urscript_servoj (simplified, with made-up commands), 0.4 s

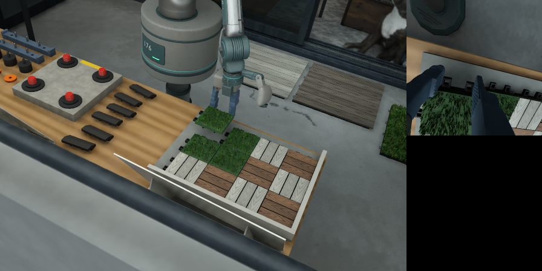R joints -67 43 110 8 24 43, 221 496 66, -3 8 -100, -28 96 8, 55. Torso joints 282. Base. Camera 1064 1112 919, -55 -48 -68, -71 70 8
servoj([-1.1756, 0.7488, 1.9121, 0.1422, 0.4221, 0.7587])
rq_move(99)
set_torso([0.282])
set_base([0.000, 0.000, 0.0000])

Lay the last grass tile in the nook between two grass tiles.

servoj([-1.1769, 0.7586, 1.9090, 0.1546, 0.4170, 0.7475])
rq_move(125)
set_base([0.000, 0.000, 0.0001])
